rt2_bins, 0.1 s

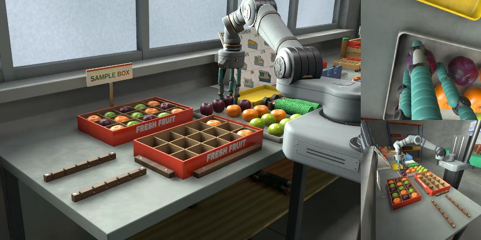R 637 -240 38, 0 1 -100, -51 -86 -1, 47. Base. Camera -337 1021 497, 66 -67 -33, -71 -71 1

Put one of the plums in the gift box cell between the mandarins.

0 128 128 134 128 128 129 166 128 128 128
